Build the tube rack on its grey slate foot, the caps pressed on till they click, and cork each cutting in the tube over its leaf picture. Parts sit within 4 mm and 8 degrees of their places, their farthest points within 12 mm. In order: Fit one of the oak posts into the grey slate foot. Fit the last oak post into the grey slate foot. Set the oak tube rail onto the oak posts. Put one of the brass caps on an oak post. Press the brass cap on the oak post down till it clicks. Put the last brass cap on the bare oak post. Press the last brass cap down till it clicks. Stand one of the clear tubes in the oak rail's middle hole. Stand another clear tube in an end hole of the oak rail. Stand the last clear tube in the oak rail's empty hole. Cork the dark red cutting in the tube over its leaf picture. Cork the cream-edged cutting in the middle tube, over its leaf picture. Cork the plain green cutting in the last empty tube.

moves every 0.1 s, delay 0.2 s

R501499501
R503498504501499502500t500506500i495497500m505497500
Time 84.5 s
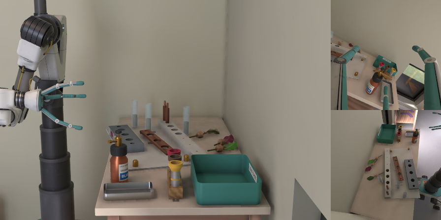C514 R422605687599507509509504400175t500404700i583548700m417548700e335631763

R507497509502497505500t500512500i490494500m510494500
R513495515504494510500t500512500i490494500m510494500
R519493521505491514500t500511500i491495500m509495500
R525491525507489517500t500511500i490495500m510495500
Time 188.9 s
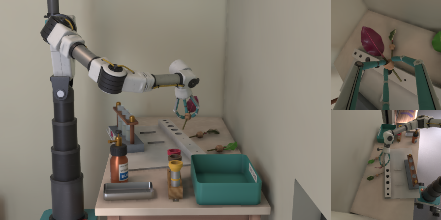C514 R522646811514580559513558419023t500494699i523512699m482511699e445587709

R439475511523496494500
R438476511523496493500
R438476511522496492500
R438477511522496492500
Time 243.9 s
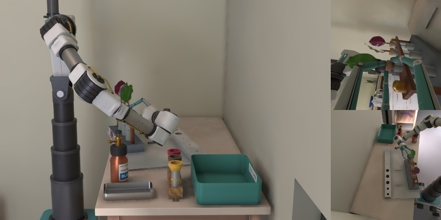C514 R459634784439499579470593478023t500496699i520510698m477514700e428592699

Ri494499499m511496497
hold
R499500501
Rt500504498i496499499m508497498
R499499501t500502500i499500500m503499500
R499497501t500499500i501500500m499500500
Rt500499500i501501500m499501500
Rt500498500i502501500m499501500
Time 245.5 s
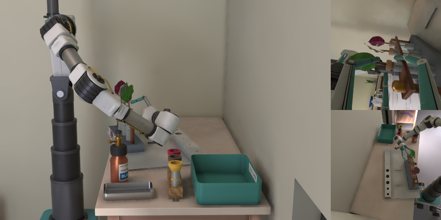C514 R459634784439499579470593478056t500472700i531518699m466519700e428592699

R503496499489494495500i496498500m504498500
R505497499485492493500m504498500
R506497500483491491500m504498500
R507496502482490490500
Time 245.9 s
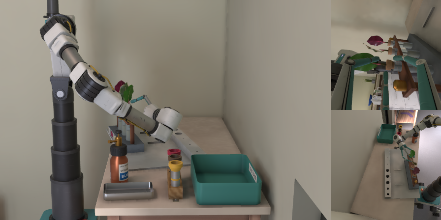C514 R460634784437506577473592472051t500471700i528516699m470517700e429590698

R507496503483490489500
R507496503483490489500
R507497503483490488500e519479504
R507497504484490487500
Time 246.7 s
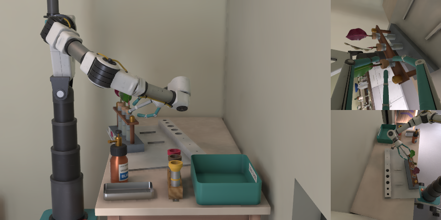C514 R464635783429549551507576436047t500471700i526515699m474515700e442577701

R505495508487490484500
R502493509488490484500
R498491509489490483500
R493490507490490483500
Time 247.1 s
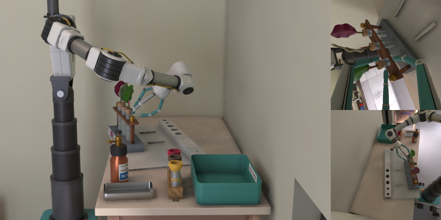C514 R468636784435568533528562427047t500471700i526515699m474515700e447572704

R488489506491489482500
R486490505491490481500
R485490504493490481500
R485491503493490481500
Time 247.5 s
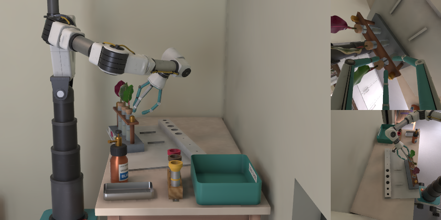C514 R467634785448584516549545425047t500471700i526515699m474515700e450566704

R484491502495490481500
R483492502496490481500e493484490
R482492502497489481500
R482492501498489482500
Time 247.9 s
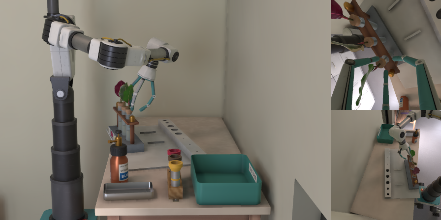C514 R464632785468595504566525429047t500471700i526515699m474515700e449561702

R483494501500490483500
R485496500501491486500t500504500i498499500m503498500
R489498500501493490500t500509500i493496500m507496500
R492499500501495493500t500513500i490494500m511494500
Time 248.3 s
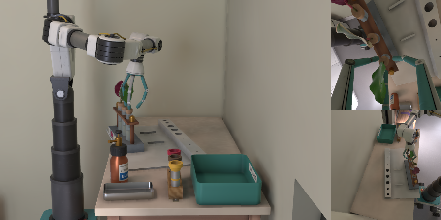C514 R459630784490599499578508438047t500471700i526515699m474515700e447556699

R496500501t500506500i490494500m510494500
Rt500505500i496498500m505497500
hold
Rt500507498i495497498m505497498
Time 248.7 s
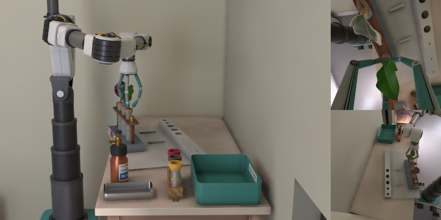C514 R457630784500600500583500444024t500483700i516509699m484509700e444556697

Rt500501500i498499500m501499500
Rt500499500
R499501502m498501501
R500504502
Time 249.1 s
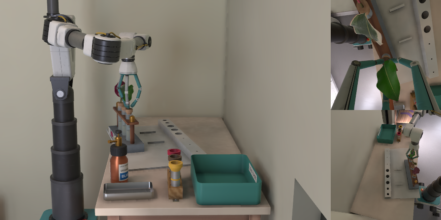C514 R457630784500600500583500444014t500487699i512507698m489507699e444556697

R500506502
R500507501
R499508501
R498510501
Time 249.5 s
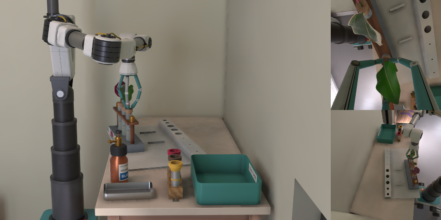C514 R457631784500600500583500444018t500485700i513508699m487507699e445556697

R498511501
R499512501i500499501
R499512501
R499513501
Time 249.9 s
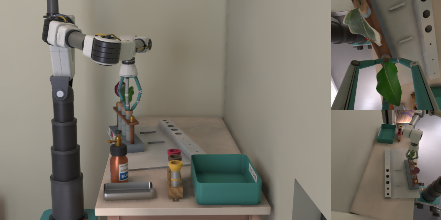C514 R458634784500600500583500444018t500485699i513508699m487507699e444557697

R499514501t500503499i498499500m503500500
Rt500508498i492496498m508496498
Rt500508498i492495498
Rm507496499
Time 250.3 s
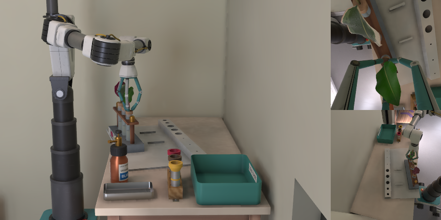C514 R458634784501600500583500444018t500485699i513508698m486507698e444558697

hold
R500511499
R500507499t500502500i500499501m500499501
R500503499t500496502i505502503m495503503
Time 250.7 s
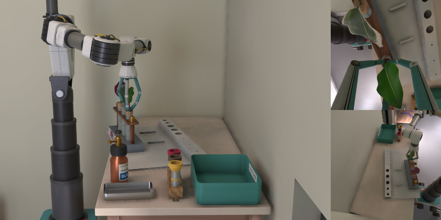C514 R457635785500600501583501444008t500488697i508506696m492505696e444558697

R501499500t500487502i514507503m486508503
R500496500t500480502i520511503m480512503
R499495501t500479501i522512503m479513503
R498494501t500492500i516509502m485508502
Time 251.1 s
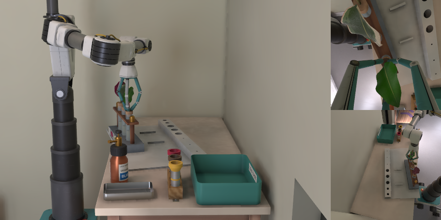C514 R457634784500600501583501444021t500480699i513508697m487508697e444558697

R498492502t500501500i502501500m498501500
R499492502i496498500m503498500
R499492502
R499493500498500500500
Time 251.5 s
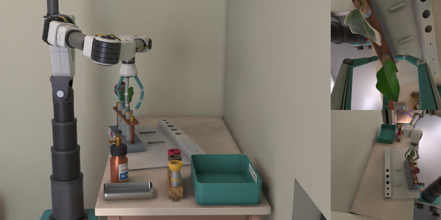C514 R458632784500600500583500444055t500468699i530517700m470517700e444557697

R497492494495500500500m501499500
R496490486492500500500
R493487473489500501500
R491482461487499503500
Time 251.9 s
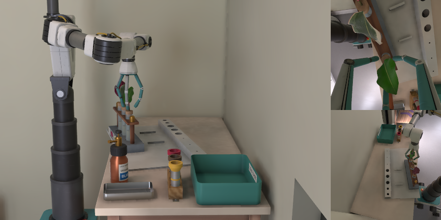C514 R457630783500600497583499444049t500469700i527515700m473516700e445556698

R486475454490499504500
R482466457495500504500
R479457474501500503500e463478475
R478450496505500502500
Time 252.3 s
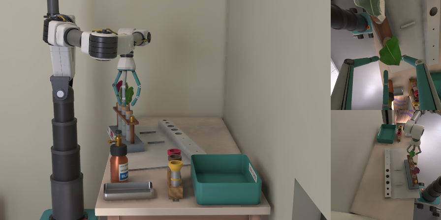C514 R454623769497599485583494445049t500469700i527515700m473515700e442552694

R480450519508500501500
R483453533509500500500
R486461537508500498500
R488468534507501497500
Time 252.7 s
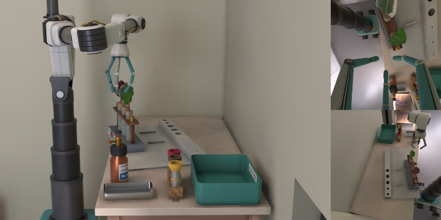C514 R447607767495600491583499444049t500469700i527515700m473515700e433545688

R490476526505501497500
R492483517503501497500
R495490509
hold
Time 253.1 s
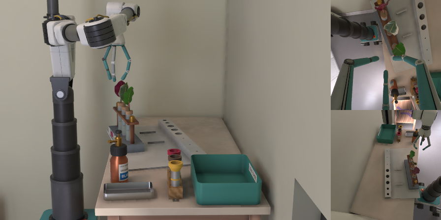C514 R444597778499600499583501444049t500469700i527515700m473515700e439540692

R499498502
hold
hold
hold
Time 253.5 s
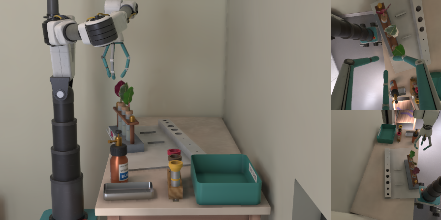C514 R443595780500600500583500444049t500469700i527515700m473515700e441539694

hold
hold
hold
hold
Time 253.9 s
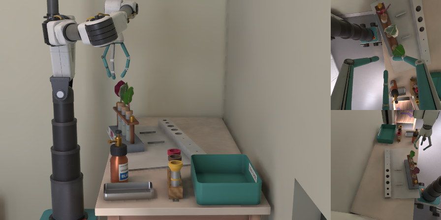C514 R443595780500600500583500444049t500469700i527515700m473515700e441539694

hold
hold
hold
hold
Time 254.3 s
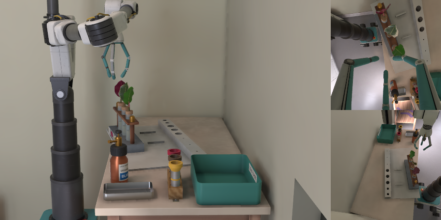C514 R443595779500600500583500444049t500469700i527515700m473515700e441539694

done
